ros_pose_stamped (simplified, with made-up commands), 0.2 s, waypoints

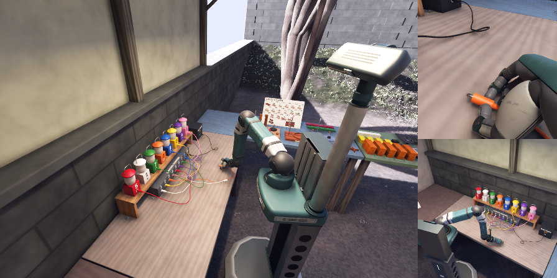R 337 -474 757, 57 -12 -81, -19 -98 0, 0, tips 18 36 105, 19 57 107, 7 44 68. Base. Camera 374 785 1752, 4 -86 -51, -100 -6 2
pose: {position: {x: 0.3372, y: -0.4745, z: 0.7569}, orientation: {x: 0.947, y: -0.091, z: 0.305, w: 0.032}}
gripper: {position: 0.0001}
thumb: {thumb_x: 0.0178, thumb_y: 0.0356, thumb_z: 0.1047}
index: {index_x: 0.0190, index_y: 0.0574, index_z: 0.1071}
middle: {middle_x: 0.0065, middle_y: 0.0439, middle_z: 0.0684}
base: {forward: 0.0000, left: 0.0000, turn_left: 0.000}

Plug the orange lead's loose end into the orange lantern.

pose: {position: {x: 0.3388, y: -0.4746, z: 0.7749}, orientation: {x: 0.946, y: -0.092, z: 0.308, w: 0.029}}
gripper: {position: 0.0000}
thumb: {thumb_x: 0.0188, thumb_y: 0.0446, thumb_z: 0.1007}
index: {index_x: 0.0200, index_y: 0.0474, index_z: 0.1021}
middle: {middle_x: 0.0065, middle_y: 0.0439, middle_z: 0.0662}
